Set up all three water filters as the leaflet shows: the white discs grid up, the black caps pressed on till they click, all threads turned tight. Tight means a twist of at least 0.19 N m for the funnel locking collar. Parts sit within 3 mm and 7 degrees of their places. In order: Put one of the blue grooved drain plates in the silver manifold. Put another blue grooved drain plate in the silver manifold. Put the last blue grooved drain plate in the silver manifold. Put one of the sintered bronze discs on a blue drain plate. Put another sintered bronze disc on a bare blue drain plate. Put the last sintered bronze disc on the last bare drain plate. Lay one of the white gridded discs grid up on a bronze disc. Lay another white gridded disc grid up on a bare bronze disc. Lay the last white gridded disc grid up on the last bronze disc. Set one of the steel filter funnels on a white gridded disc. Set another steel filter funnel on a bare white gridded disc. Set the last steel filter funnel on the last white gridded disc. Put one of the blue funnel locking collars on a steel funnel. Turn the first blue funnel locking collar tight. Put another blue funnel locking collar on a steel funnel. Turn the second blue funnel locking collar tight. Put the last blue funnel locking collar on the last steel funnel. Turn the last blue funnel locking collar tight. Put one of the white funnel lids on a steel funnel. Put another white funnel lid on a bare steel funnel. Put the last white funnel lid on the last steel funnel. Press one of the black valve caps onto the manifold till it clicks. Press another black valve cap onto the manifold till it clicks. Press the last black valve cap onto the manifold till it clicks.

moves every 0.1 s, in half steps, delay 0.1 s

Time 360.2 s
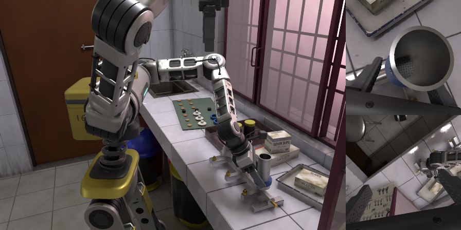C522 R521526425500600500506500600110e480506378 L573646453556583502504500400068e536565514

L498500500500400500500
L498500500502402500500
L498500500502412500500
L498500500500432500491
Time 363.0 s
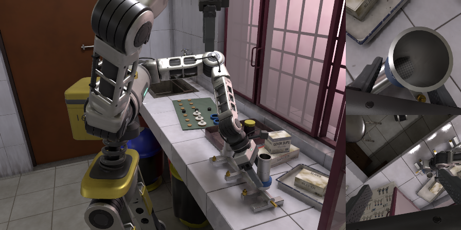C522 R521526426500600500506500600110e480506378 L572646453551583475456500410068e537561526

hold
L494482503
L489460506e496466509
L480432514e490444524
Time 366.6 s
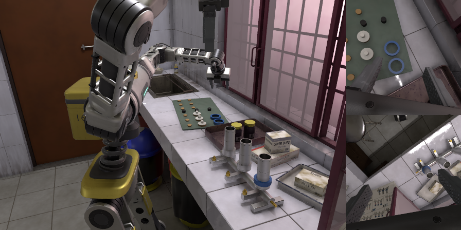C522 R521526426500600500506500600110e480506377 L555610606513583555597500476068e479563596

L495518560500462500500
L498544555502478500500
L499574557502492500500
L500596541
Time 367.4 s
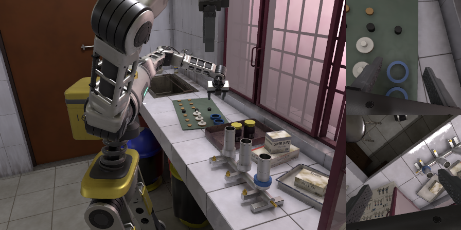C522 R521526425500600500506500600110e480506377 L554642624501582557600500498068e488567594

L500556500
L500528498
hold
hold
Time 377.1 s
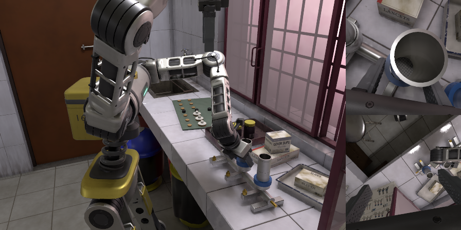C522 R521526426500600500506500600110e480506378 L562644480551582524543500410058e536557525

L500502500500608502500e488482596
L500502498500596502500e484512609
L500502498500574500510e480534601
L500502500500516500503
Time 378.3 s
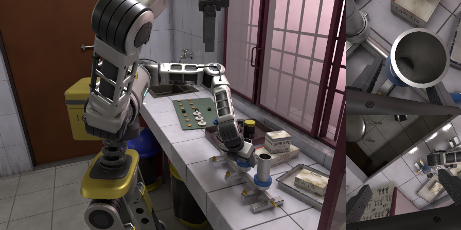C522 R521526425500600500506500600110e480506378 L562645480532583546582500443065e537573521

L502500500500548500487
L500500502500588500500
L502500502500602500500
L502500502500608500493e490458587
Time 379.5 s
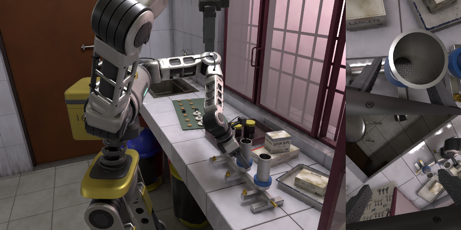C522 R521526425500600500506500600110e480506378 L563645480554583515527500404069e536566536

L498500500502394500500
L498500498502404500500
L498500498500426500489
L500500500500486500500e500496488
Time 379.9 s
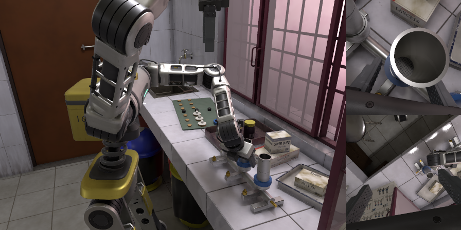C522 R521526425500600500506500600110e480506378 L562645480532583546582500443059e537574521

L500500502500548500493
L502500502500586498500
L502500502500602500493
L502500502500610500504
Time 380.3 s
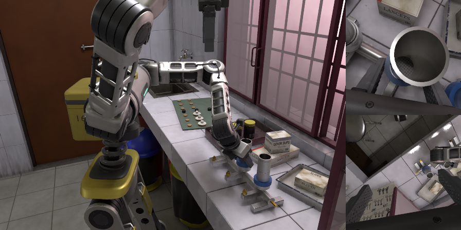C522 R521526425500600500506500600110e480506378 L562645480553583519534500406058e537568531

L502500502500608500500e483460593
L502500502500596500500
L502500500500574500510
L502500500500516500500e495492517
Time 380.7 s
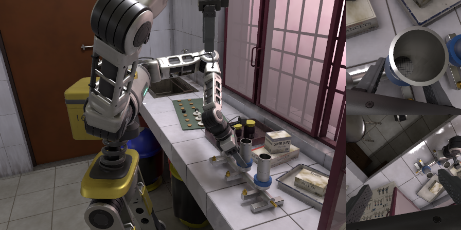C522 R521526426500600500506500600110e480506378 L562645480555583487476500403069e533562548

L500500500500456500500
L500500498500416500500e522528423
L500500500500398500500
L500498500500392500500
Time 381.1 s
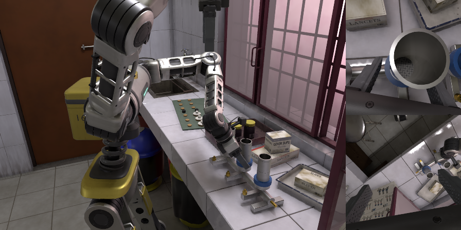C522 R521526425500600500506500600110e480506378 L563645480554583515526500404069e536566536

L498500500500392500500e507536417
L498500498500404500500
L498500498502426500489
L500500500500486500500
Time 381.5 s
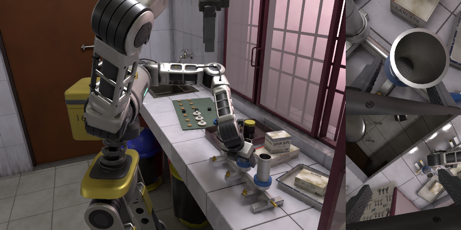C522 R521526425500600500506500600110e480506378 L562645480532583546582500443060e537573521

L502500502500546498491
L502500502500586498500
L502500502500604500500
L502500502500610500500e490458589
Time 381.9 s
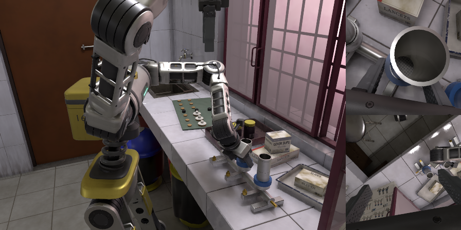C522 R521526425500600500506500600110e480506378 L562645480551583525543500410058e537569531

L502500502500608500500
L502500502500598500500e477464586
L502500500500582500500
L502500500500548500500
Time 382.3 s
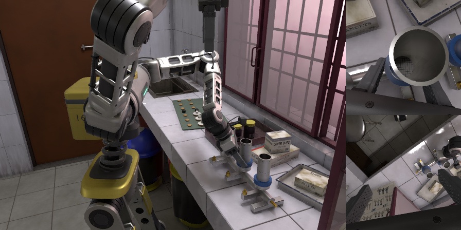C522 R521526426500600500506500600110e480506378 L562645480555583486475500403058e533561549

L502500500500518500500
hold
hold
L502500500500470500510e510510476
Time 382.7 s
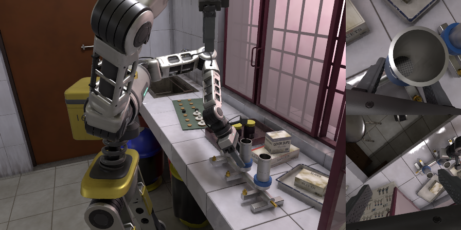C522 R521526426500600500506500600110e480506378 L562645480553583482468500405058e532561551

L502500500500436500509e520520443
L502500498500412500500
L500500498500398498500e522538410
L498500500500392498500
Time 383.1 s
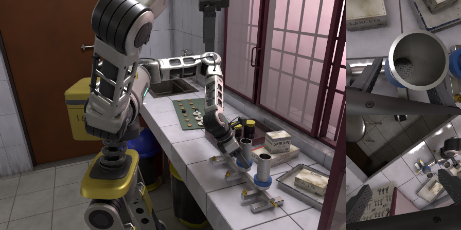C522 R521526426500600500506500600110e480506378 L563645480554583515527500404067e536567536

L498500500500394500500e506538415
L498500500500404500500
L500498500500426500491
L500500500500486500500
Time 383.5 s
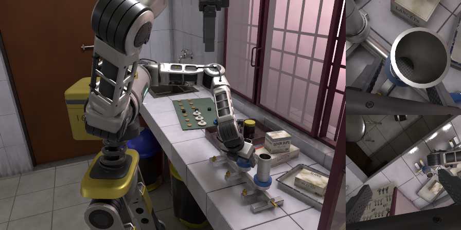C522 R521526425500600500506500600110e480506378 L562645480532583546582500443058e537574521

L500500502500546500493
L500500502500586500500
L502500502500604500500e498458574
L502500502500610500500
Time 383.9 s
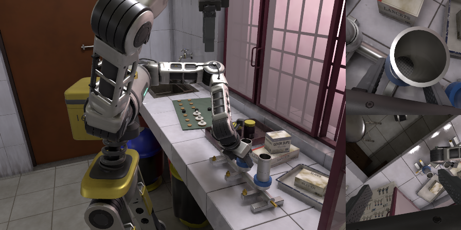C522 R521526426500600500506500600110e480506378 L562645480551583524543500410058e537569532

L502500502500608500500
L502500502500596500500e477466586
L502500500500574500510
L502500500500516500503
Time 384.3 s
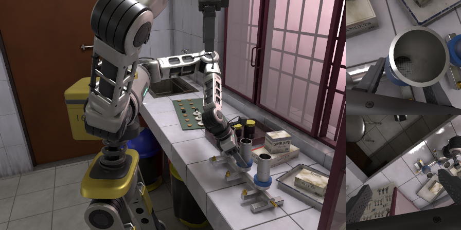C522 R521526426500600500506500600110e480506378 L562645480555583487476500403066e533562548

L502500500500456500500e513516461
L500500498500416500500
L500500498500398498500e521534408
L498500500500392500500
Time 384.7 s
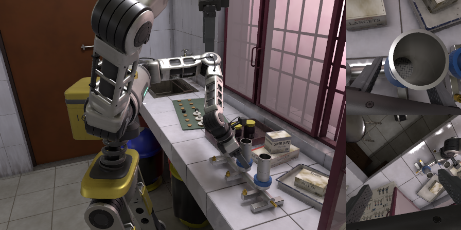C522 R521526425500600500506500600110e480506378 L562645480553583520536500407068e536567536

L498500500500392500500
L498500500502404500506
L498500500502426500497
L500500500500486500500
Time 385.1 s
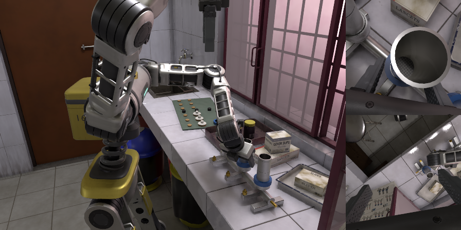C522 R521526425500600500506500600110e480506378 L562645480532582547582500443060e537575521

L502500502500548500492e502478530
L502500502500588498500
L502500502500602500500
L502500502500608500504e490458589
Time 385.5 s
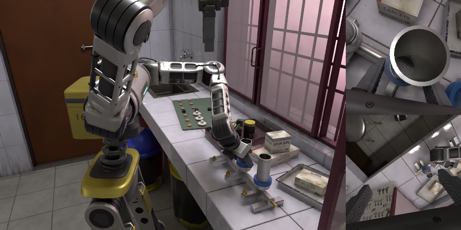C522 R521526426500600500506500600110e480505377 L562645480553583520534500406059e537569532

L502500502500608500500
L502500502500598500500e477462586
L502500500500576500510
L502500500500516500500
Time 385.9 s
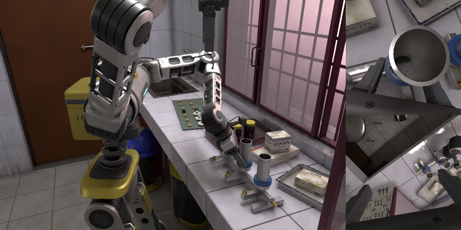C522 R521526426500600500506500600110e480506378 L562645480555583487476500403069e533562548

L500500500500454500500e513514463
L500500498500414500500
L500500498500398500500e520536413
L500500500500392500500
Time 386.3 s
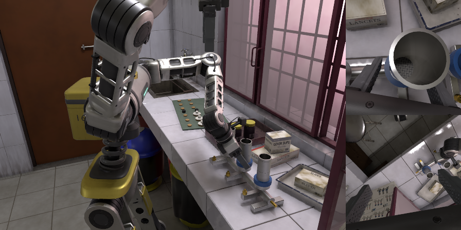C522 R521526425500600500506500600110e480506378 L562645480554583515527500404069e536567536

L500498500500394500500
L498500500500404500500
L498500500502426500489
L500500500502486500500e500498488
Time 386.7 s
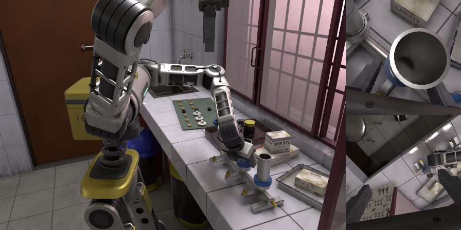C522 R521526425500600500506500600110e480506378 L562645480532583546582500443067e537575522

L500500500500548498485
L500500502500586498500
L500500502500602500500
L502500502500610500493e490460587
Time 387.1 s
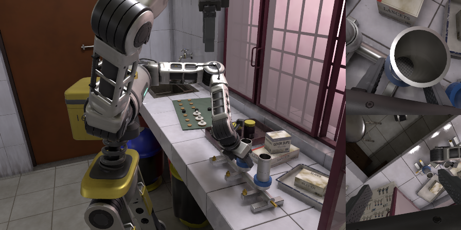C522 R521526425500600500506500600110e480506378 L562645480551582525543500410059e537570532

L500500500500608500500
L500500500500596500500e478464588
L500500500500580500500
L500500500500548500500
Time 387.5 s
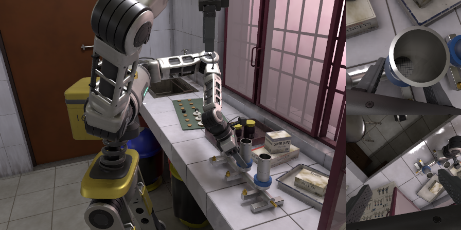C522 R521526426500600500506500600110e480506378 L562645480555582486475500403059e533562549

L500500500500518500500
hold
hold
L500500500500470500510e511510470
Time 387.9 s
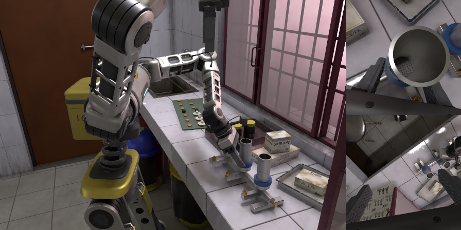C522 R521526426500600500506500600110e480506378 L562645480554582482468500405059e532562551

L500500500500436502508
L500500500500410500500e524530420
L500500500500396500500
L500500498500392500500e514540410
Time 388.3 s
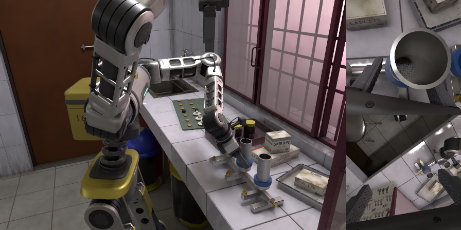C522 R521526425500600500506500600110e480506378 L562645480552583520536500407067e536568536

L500500500500394500500
L498500500500404500500
L498500500500426500491
L500500500500486500500
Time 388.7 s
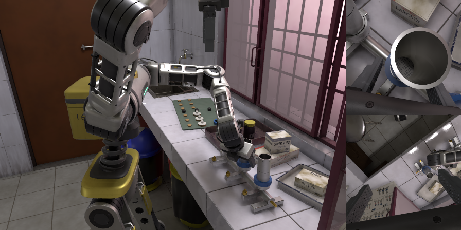C522 R521527425500600500506500600110e480506377 L562645480532583546582500443058e537575522

L500500502502546500493e502480524
L500500502500586500500
L502500502500604500500
L502502502500610500500e490458587
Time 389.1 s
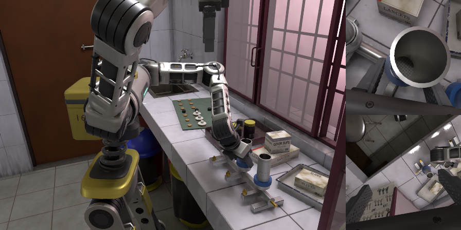C522 R521526425500600500506500600110e480506377 L562645480551583524543500410058e537570532

L502502502500608500500
L502502500500596500500e479464581
L500500500500574500510
L500500500500516500503
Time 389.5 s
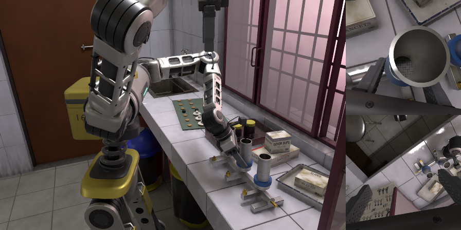C522 R521526426500600500505500600110e480506377 L562645480555582486476500403066e533562549

L500500500500454500500
L502500498500414500504e522528425
L502500500500398500500
L500500500500392500500
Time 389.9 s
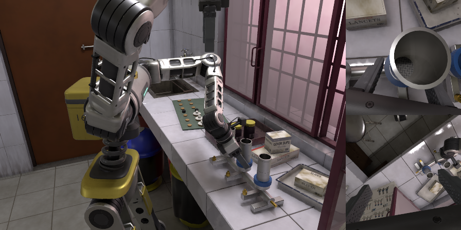C522 R521526425500600500506500600110e480506378 L563645480553583520536500407067e536568536

L498500500500392500500e506540415
L498500500502404500500
L498500500502426500491
L498500500500486500500
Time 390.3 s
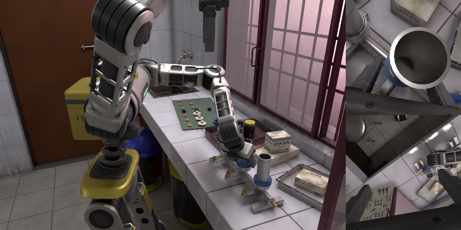C522 R521526425500600500506500600110e480506378 L562645480532582547582500443059e537576522

L500500502500546500493
L500500502500586500500
L502500502500604500500e498454576
L502500502500610500500
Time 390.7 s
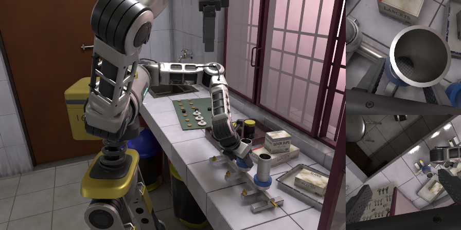C522 R521526425500600500506500600110e480506378 L562646480551582525543500410058e537570532

L502500502500608500500
L502500500500598500500e478464588
L500500500500576500510
L502500500500516500503
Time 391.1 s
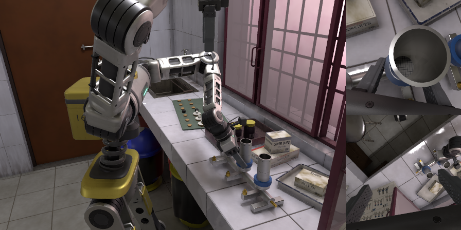C522 R521526426500600500506500600110e480506377 L562646480555582486475500403064e533563549

L500500500500456500500e513514461
L500500500500416500506
L500500500500398500500
L500500500500392500500e514540410
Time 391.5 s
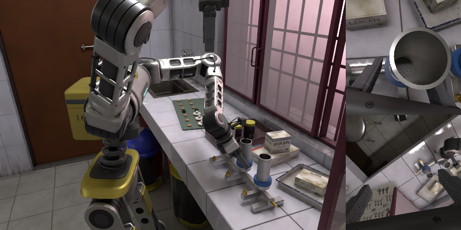C522 R521526425500600500506500600110e480506377 L563646480554583515527500404067e536569537

L498500500500394500500
L498498500502404500500
L498500500502426500491
L500500500500486500500
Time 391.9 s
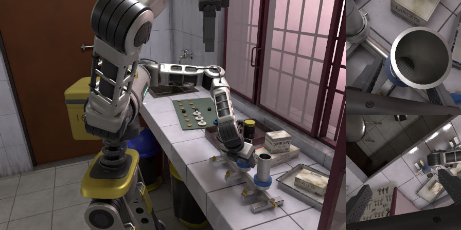C522 R521526425500600500506500600110e480506377 L562645480531582547583500444059e537576522

L500500502500546500493
L500500502500586500500e502464555
L502502502500604500500
L502502502500610500504
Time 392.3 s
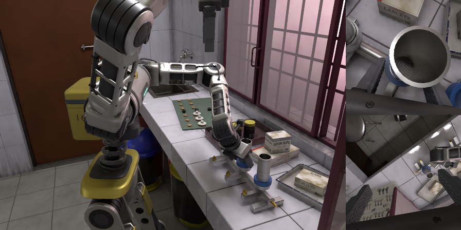C522 R521526425500600500506500600110e480506378 L562645480551582525543500410059e537570532

L502502502500608500500e483458593
L500502500500598500500
L500502500500580500500
L500500500500548500500
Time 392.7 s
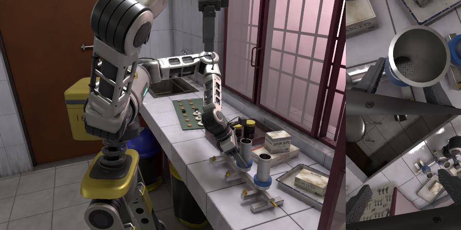C522 R521526426500600500506500600110e480506378 L562646480555582486475500403059e532563549

hold
L500500500500504500500
hold
L500500500500496500510
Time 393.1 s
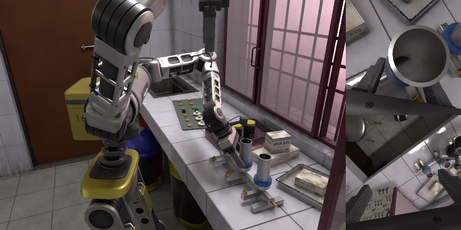C522 R521526426500600500506500600110e480506378 L562646480554582482468500405059e532563552

L500500500500468500500e511504473
L502500500500438500504
L502502498500412500500e524530422
L500502500500398500500
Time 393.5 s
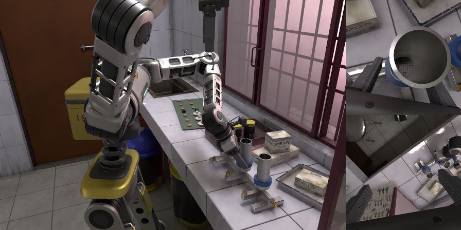C522 R521526426500600500506500600110e480506378 L563646480556582510517500401067e535567541

L498500500500392500500e514538410
L498498500500392500500
L498498500500404500500
L498500500500426500491
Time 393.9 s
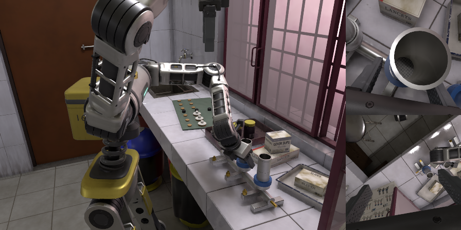C522 R521526425500600500506500600110e480506378 L562646480537583542574500433067e537575524

L500500500500486500500
L500500502502546500493
L500500502500586498500
L502502502500604500493e498458574
